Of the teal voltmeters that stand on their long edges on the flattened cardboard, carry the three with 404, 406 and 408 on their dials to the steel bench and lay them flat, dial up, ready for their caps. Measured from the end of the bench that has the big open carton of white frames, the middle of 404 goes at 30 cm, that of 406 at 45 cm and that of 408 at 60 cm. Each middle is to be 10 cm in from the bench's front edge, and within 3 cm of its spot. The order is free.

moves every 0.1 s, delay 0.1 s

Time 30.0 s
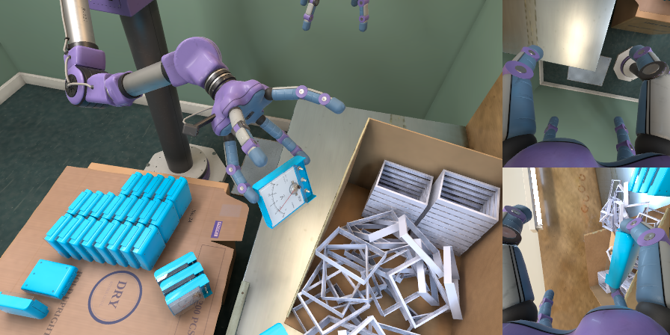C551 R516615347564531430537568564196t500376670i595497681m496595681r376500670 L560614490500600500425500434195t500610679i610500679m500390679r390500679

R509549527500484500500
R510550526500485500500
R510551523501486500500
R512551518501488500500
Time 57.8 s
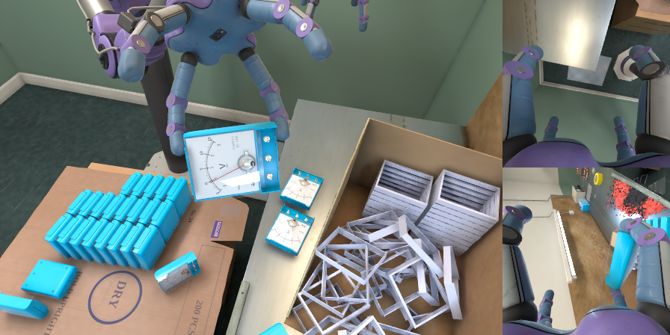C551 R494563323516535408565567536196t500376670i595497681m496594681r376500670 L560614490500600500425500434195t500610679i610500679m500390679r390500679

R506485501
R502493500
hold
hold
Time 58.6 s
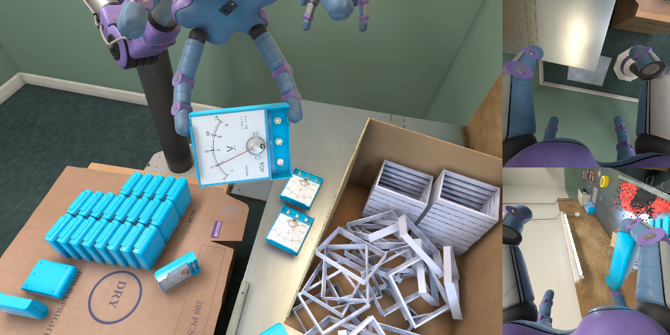C551 R497556324514531406567567532196t500376670i595497681m496594681r376500670 L560614490500600500425500434195t500610679i610500679m500390679r390500679

R509516518500496500500
R512522524500494500500
R515528531500492501500
R518533536500491501500
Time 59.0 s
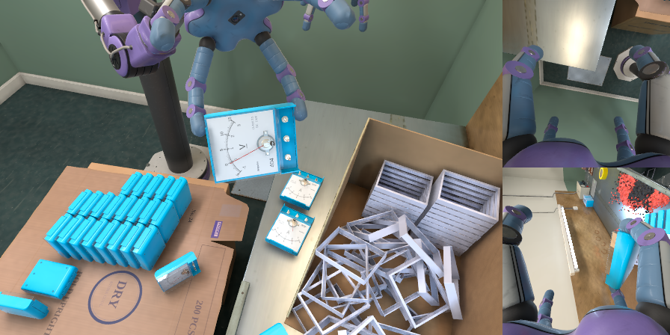C551 R501564332520531407564567536196t500376670i595497681m496594681r376500670 L560614490500600500425500434195t500610679i610500679m500390679r390500679

R520535539500490500500
R520536540500490500500
R519536539501490500500
R519536539501490500500
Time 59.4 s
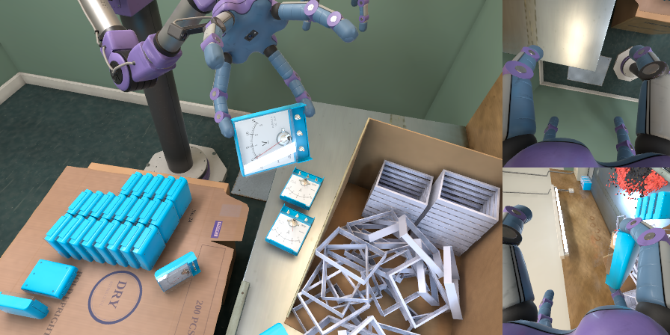C551 R509578348532530410558568544196t500376670i595497681m496594681r376500670 L560614490500600500425500434195t500610679i610500679m500390679r390500679

R520536539501490500500
R520536539500490500500
R520536539500490500500
R519536539501490500500
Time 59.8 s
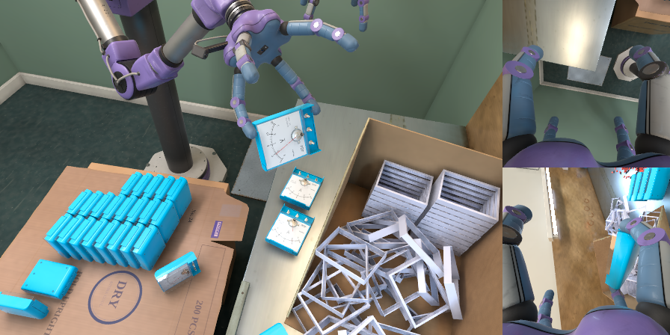C551 R518593365545531416552568552196t500376670i595497681m496594681r376500670 L560614490500600500425500434195t500610679i610500679m500390679r390500679

R519536539501490500500
R520536539500490500500
R520536539500490500500
R520535539500490500500
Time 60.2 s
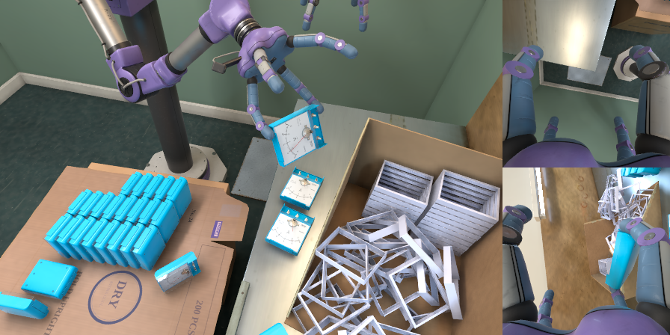C551 R527609381556531423544568559196t500376670i595497681m496594681r376500670 L560614490500600500425500434195t500610679i610500679m500390679r390500679

R519536538501490500500
R519537538501490500500
R519537538500490500500
R520536538500490499500
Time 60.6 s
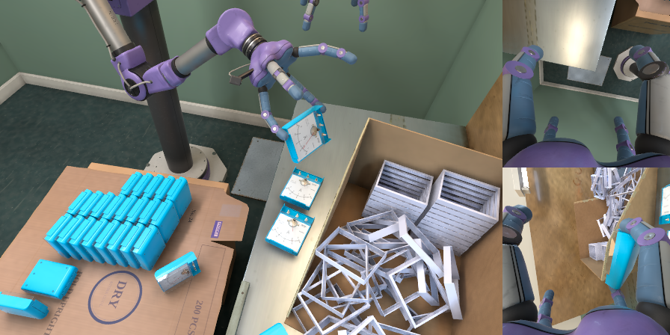C551 R535624398566532432535568565196t500376670i595497681m496594681r376500670 L560614490500600500425500434195t500610679i610500679m500390679r390500679

R520536537500490499500
R519537537500490500500
R519538537500490500500
R519538537500491500500
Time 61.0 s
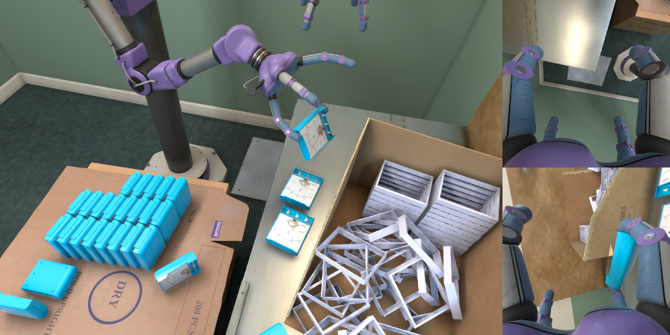C551 R544639414575531441526568569196t500376670i595497681m496594681r376500670 L560614490500600500425500434195t500610679i610500679m500390679r390500679

R520538536501491500500
R520539533501491500500
R518539525500492500500
R516538516500494499500
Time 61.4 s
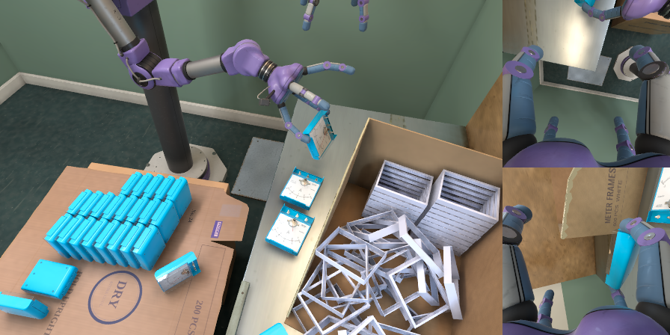C551 R552656428581532451517568572196t500376670i595497681m496594681r376500670 L560614490500600500425500434195t500610679i610500679m500390679r390500679

R514535506
R510533499
R506526496
R504521497
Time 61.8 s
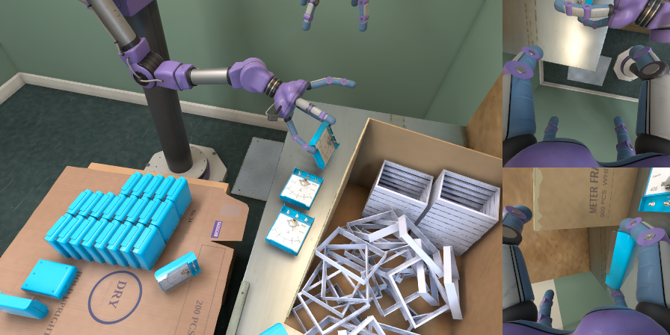C551 R558670431583531454515568572196t500376670i595497681m496594681r376500670 L560614490500600500425500434195t500610679i610500679m500390679r390500679

R503515498
R501511500
R495506502
R490504505
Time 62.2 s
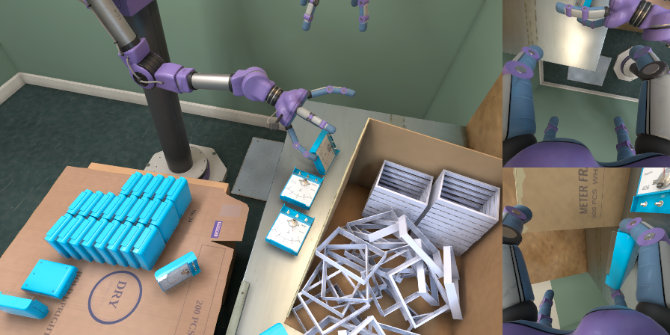C551 R559676430583531454515568572196t500376670i594496681m496594681r376500670 L560614490500600500425500434195t500610679i610500679m500390679r390500679

R488504507
R487505507
R487506507
R487508507
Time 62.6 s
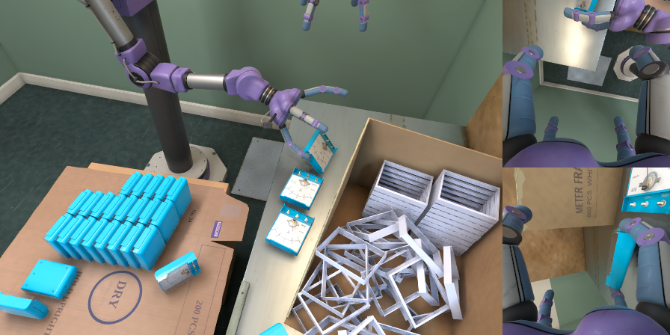C551 R553678433583531454515568572196t500376670i594496681m496594681r376500670 L560614490500600500425500434195t500610679i610500679m500390679r390500679

R487509507
R487511507
R488512506
R489514506
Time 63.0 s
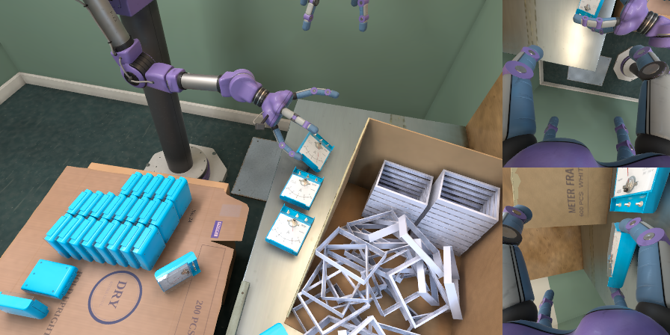C551 R548682436583531454515568572196t500376670i594496681m496594681r376500670 L560614490500600500425500434195t500610679i610500679m500390679r390500679

R490516505
R492518504
R495519503
R497517502
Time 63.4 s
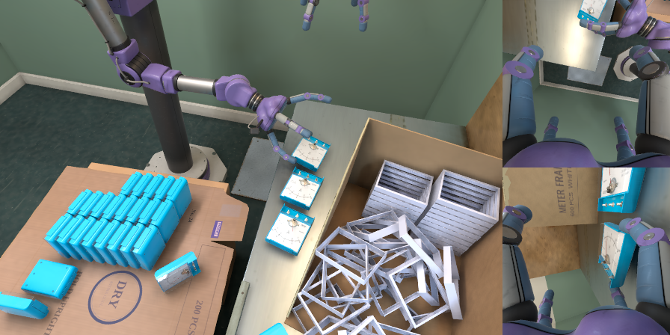C551 R544688438583531454515568572196t500376670i594496681m496594681r376500670 L560614490500600500425500434195t500610679i610500679m500390679r390500679

R499510501
hold
R500503500501500501500
hold
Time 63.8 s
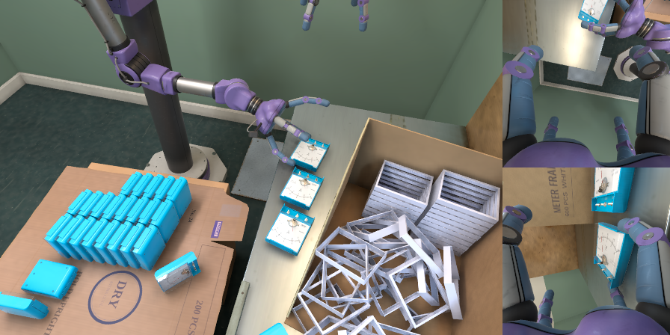C551 R544691438583531454515568572196t500376670i592494681m494592681r376500670 L560614490500600500425500434195t500610679i610500679m500390679r390500679

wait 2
Ri495504501m504495501
Ri500500501m500500501
R499501500t500498499i502500500m500502500r498500498
R499498500t500496498i505501500m501505500r495500496
R497492501t500494496i520503495m503519496r488500493
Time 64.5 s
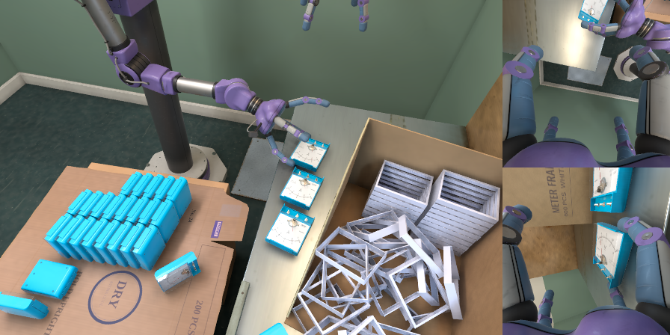C551 R543692438583532454514567573196t500375670i593493682m493593681r375500669 L560614490500600500425500434195t500610679i610500679m500390679r390500679

R493485502500500501500i531505488m505533487r487500493
R487475502502500503500t500500499i525505489m505526489r491500495
R481468501503500505500t500503502m503514492r501500500
R475461500504500507500t500504503m502504498r507500503
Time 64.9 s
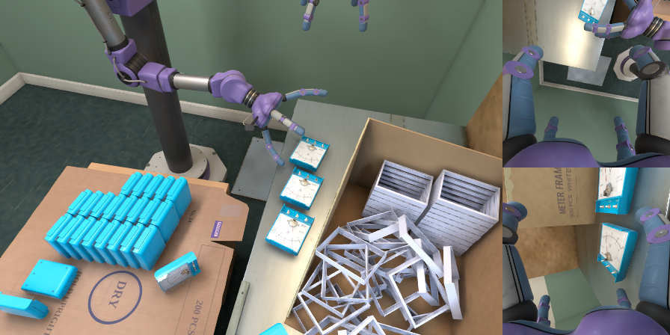C551 R539684439582535455513566574196t500371667i621498672m498622671r363500662 L560614490500600500425500434195t500610679i610500679m500390679r390500679

R470458499505500509500t500503503i502501499r509500505
R470461499505500510500t500503502r509500506
R474468498505500509500
R481477498504500507500t500501500
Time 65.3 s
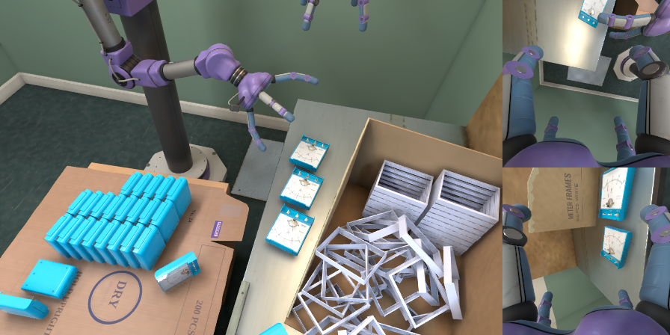C551 R527669439577547457505562578196t500375670i624500670m500624670r373500668 L560614490500600500425500434195t500610679i610500679m500390679r390500679

R487484498503500505500m500500499
R493492499
R498497499501500502500
R500500499500500501500
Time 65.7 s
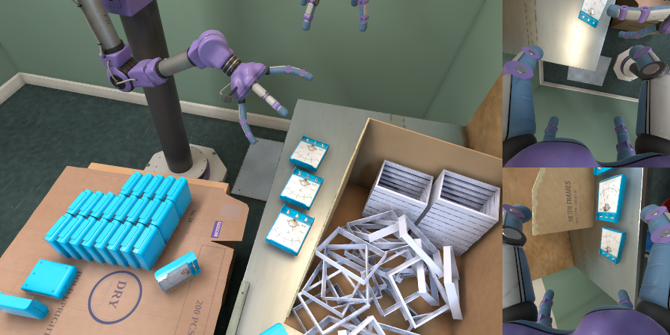C551 R522663439574553459502560580196t500376670i624500670m500624670r376500670 L560614490500600500425500434195t500610679i610500679m500390679r390500679

hold
hold
hold
hold
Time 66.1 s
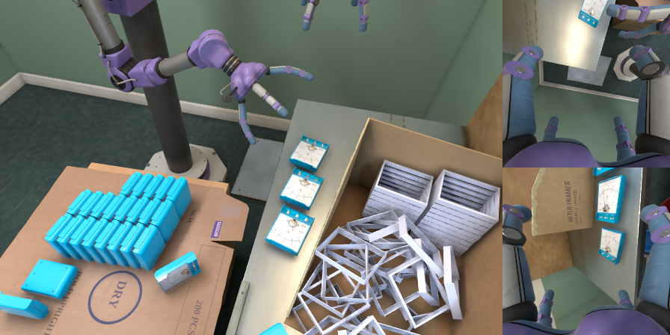C551 R522663438574553459501560580196t500376670i624500670m500624670r376500670 L560614490500600500425500434195t500610679i610500679m500390679r390500679

hold
hold
hold
hold
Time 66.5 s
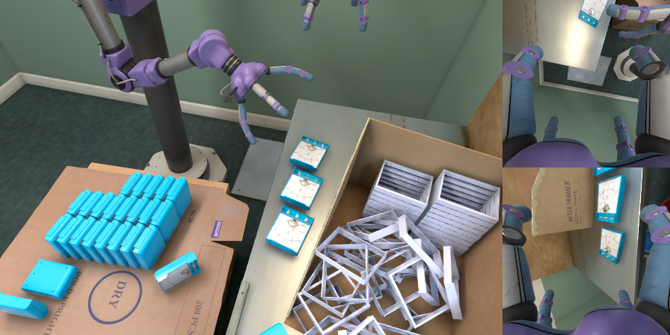C551 R522663438574553459501560580196t500376670i624500670m500624670r376500670 L560614490500600500425500434195t500610679i610500679m500390679r390500679

hold
hold
hold
hold
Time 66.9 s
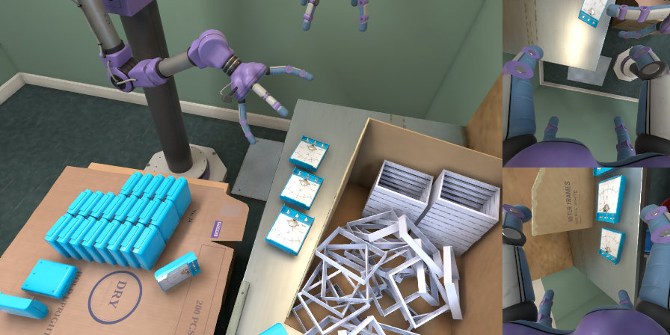C551 R522663438574553459501560580196t500376670i624500670m500624670r376500670 L560614490500600500425500434195t500610679i610500679m500390679r390500679

done
